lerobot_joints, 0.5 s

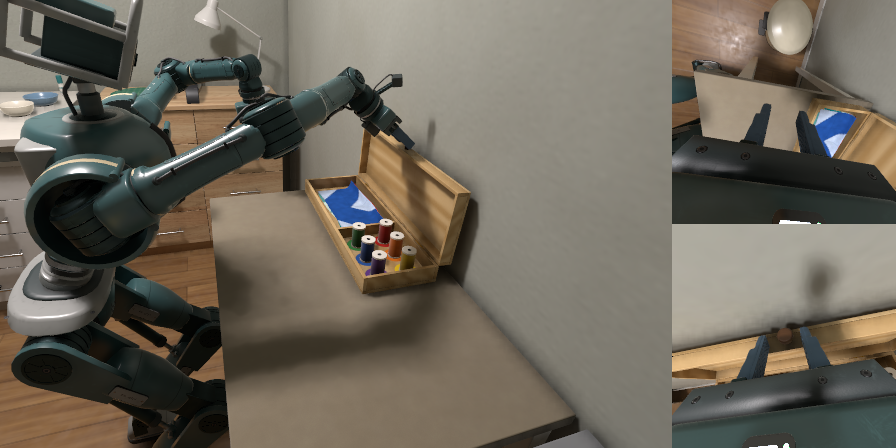R joints 114 -2 -106 52 -103 63 -121, 699 19 1048, 77 0 -64, 1 -100 0, 45. L joints 131 70 -110 121 104 -93 -41, 386 301 968, 17 0 -98, 98 0 17, 36. Torso joints 264. Base. Camera 230 -833 1354, 29 81 -51, 95 -30 5
{"right_j1.pos": 113.9, "right_j2.pos": -1.5, "right_j3.pos": -106.2, "right_j4.pos": 51.6, "right_j5.pos": -102.6, "right_j6.pos": 62.5, "right_j7.pos": -120.6, "right_grip.pos": 40, "left_j1.pos": 131.3, "left_j2.pos": 70.4, "left_j3.pos": -109.7, "left_j4.pos": 120.8, "left_j5.pos": 103.9, "left_j6.pos": -93.3, "left_j7.pos": -41.0, "left_grip.pos": 33, "t1.pos": 263.8, "forward.pos": 0.0, "left.pos": 0.0, "turn_left.pos": 0.0}

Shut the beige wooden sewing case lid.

{"right_j1.pos": 112.3, "right_j2.pos": -2.7, "right_j3.pos": -106.4, "right_j4.pos": 48.4, "right_j5.pos": -102.7, "right_j6.pos": 61.2, "right_j7.pos": -122.1, "right_grip.pos": 40, "left_j1.pos": 131.3, "left_j2.pos": 70.4, "left_j3.pos": -109.7, "left_j4.pos": 120.8, "left_j5.pos": 103.9, "left_j6.pos": -93.3, "left_j7.pos": -41.0, "left_grip.pos": 33, "t1.pos": 263.8, "forward.pos": -0.1, "left.pos": 0.0, "turn_left.pos": 0.0}
